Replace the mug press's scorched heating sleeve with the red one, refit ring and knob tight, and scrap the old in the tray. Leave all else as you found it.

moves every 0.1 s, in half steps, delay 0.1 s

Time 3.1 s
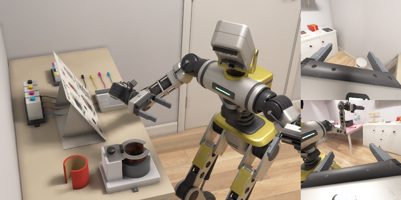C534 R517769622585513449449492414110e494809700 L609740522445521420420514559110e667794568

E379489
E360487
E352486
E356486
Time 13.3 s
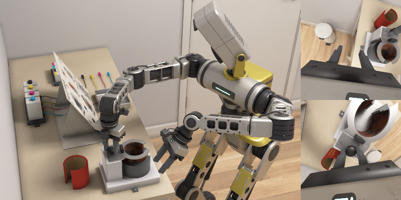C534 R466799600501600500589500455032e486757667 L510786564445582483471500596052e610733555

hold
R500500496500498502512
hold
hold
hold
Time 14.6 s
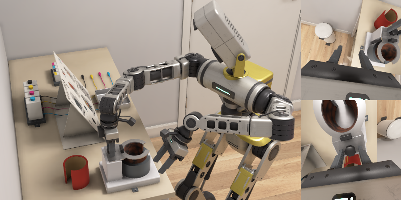C534 R466798599500600500517500401044e486758667 L510786564445582483471500596052e610733555

R500500500500610500500
R500500500500610500500
R500500500500610500500
R500500500500610500500
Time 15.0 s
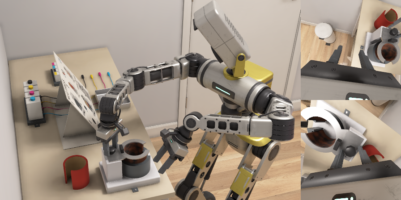C534 R465799599500600500440500420044e486759667 L510786564445582483471500596052e610733555

R500500500500610502500
R500500500500610502500
R500500500500610500500e502512498
R500500500500610500500
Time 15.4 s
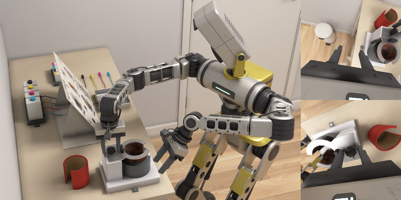C534 R466798599500600500401500488044e486759667 L510786564445582483471500596052e610733555

R500502500500610500500
R500500500500608500500
R500500500500610500500
R500500500500610500500
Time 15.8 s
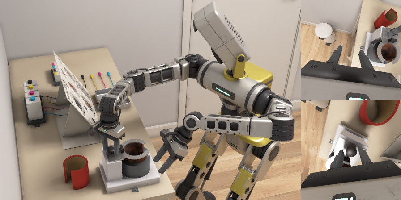C534 R466799599500600500423500563044e486761666 L510786564445582483471500596052e610733555

R500500500500610500500
R500500500500610500500
R500500500500610500500
R500500500500610500500
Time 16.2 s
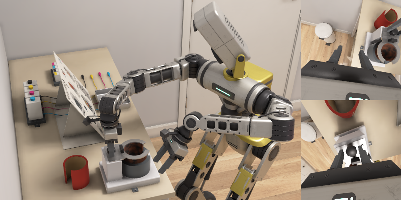C534 R465799599500600500493500600044e487762666 L510786564445582483471500596052e610733555

R500500500500610500500
R500500500502610500500
R500500500502604500500
R500500500500596500500
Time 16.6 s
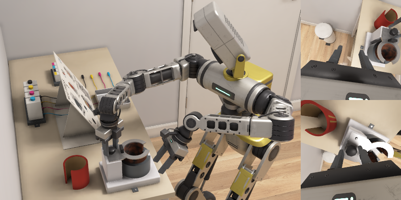C534 R465799599500600500567500574044e487762666 L510786564445582483471500596052e610733555

R500500500500570500500
R500500502500534500500
R500500500
hold
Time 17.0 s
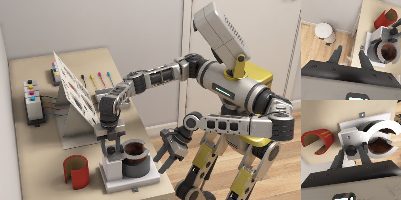C534 R465798599500600500595500532044e487763665 L510786564445582483471500596052e610733555

R500500500500500500460
R500500500500500500460
R498500500500500502467
hold
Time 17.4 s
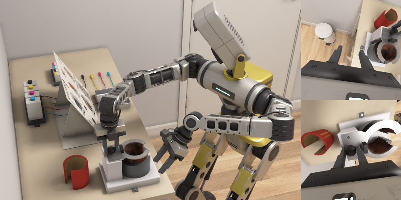C534 R466799599500600500595500532032e487763665 L510786564445582483471500596052e610733555

R498500500500494500500
R498500500500464500500
R498500498500430502500
R498500498500406500500
R498500498498394500500
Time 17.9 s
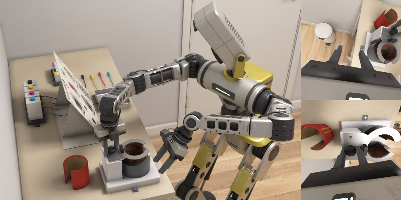C534 R466799599500600500584499555032e487762665 L510786564445582483471500596052e610733555

R498500498498390500500
R498500498500388500500
R498500498500388500500
R498500498498388500500
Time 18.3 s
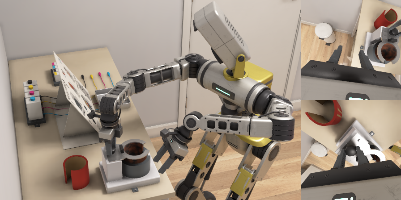C534 R466799600500600501520499598032e487761666 L510786564445582483471500596052e610733555

R496500498498388500500
R498500496500390500500
R498500496500390500500
R498500496498388500500
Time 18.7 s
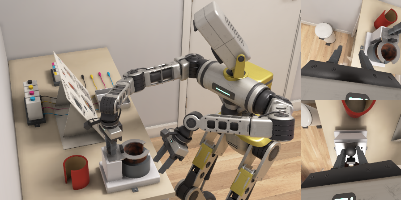C534 R466798600500600501443499582032e486760667 L510786564445582483471500596052e610733555

R498500496498388500500
R498500496500388500500
R498500494500388500500
R500500494498388498500
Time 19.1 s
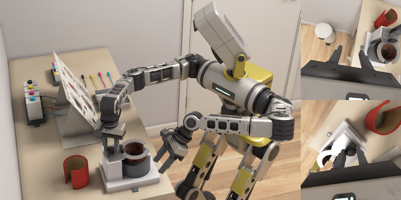C534 R466798600500600501401500515032e486759667 L510786564445582483471500596052e610733555

R500500494498388498500
R500500494500388498500
R500500496500390498500
R500500496500390498500
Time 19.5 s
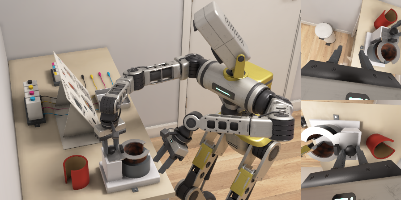C534 R465798600499600500421500439032e486759667 L510786564445582483471500596052e610733555

R502500496500388498500
R502500496500388498500
R502500496502388498500
R502500496502388498500
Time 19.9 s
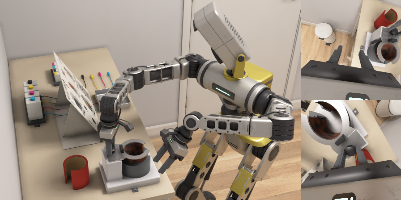C534 R465798600499600500489499401032e486758668 L510786564445582483471500596052e610733555

R502500498502388498500
R502500498502390500500
R502500498502398500500
R500500498502412500500
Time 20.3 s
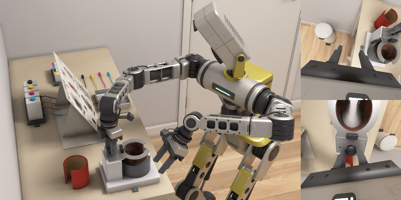C534 R465798600500600500565500424032e486757667 L510786564445582483471500596052e610733555

R500500498500446500500
R500500498500480502500
hold
hold
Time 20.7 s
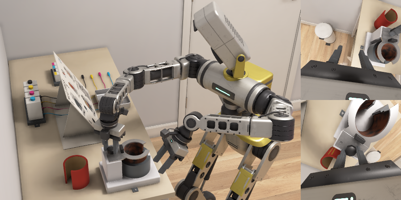C534 R465798599500600500590500457032e486757667 L510786564445582483471500596052e610733555

R500500500500500500512
hold
hold
R500500500500500502500
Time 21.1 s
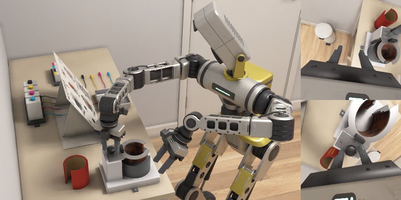C534 R465798599501600500590499457044e486757667 L510786564445582483471500596052e610733555

R500500500500506502500
R500500500500536500500
R500500500500570500500
R500500500500594500500
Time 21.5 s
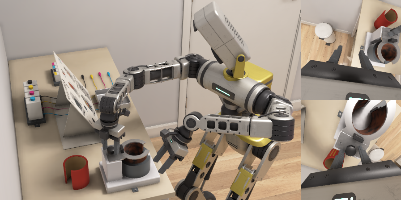C534 R465798599500600500581500442044e486757667 L510786564445582483471500596052e610733555

R500500500500604500500e500508496
R500500500500608500500
R500502500500610500500
R500502500500610500500
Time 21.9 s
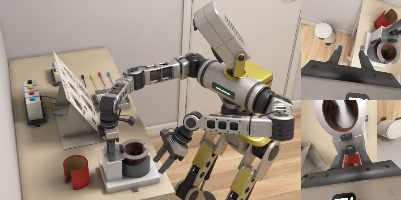C534 R465798599500600500518500402044e486758667 L510786564445582483471500596052e610733555

R500500500500610500500
R500498500500610500500
R500500500500610500500
R500500500500610500500
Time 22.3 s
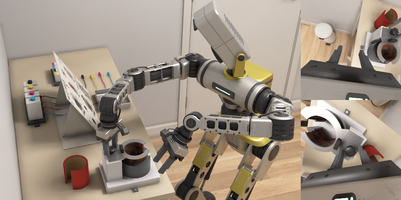C534 R465798599500600500441500419044e486759667 L510786564445582483471500596052e610733555

R500500500500610500500
R500500500500610500500
R500500500500610500500
R500500500500610502500
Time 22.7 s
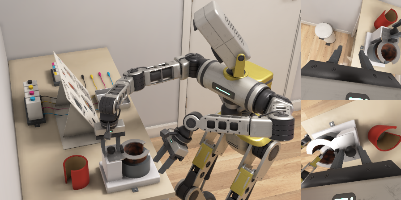C534 R465798599500600500401500487044e486759666 L510786564445582483471500596052e610733555

R500500500500608502500
R500500500500608500500
R500500500500610500500
R500500500500610500500e502512498
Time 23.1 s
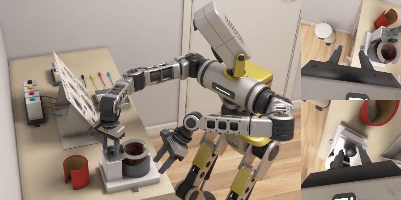C534 R465798599500600500422500562044e486760666 L510786564445582483471500596052e610733555

R500500500500610500500
R500500500500610500500
R500498500500610500500
R500500500500610500500
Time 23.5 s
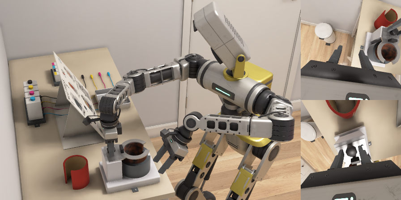C534 R465798599500600500491500600044e487761666 L510786564445582483471500596052e610733555

R500502500500610500500
R500502500500610500500
R500500500500608500500
R500500500500600500500
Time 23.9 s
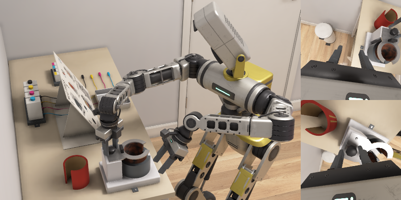C534 R465798599500600500566500575044e487762666 L510786564445582483471500596052e610733555

R500500500500586500500
R500500500500554500500
hold
hold
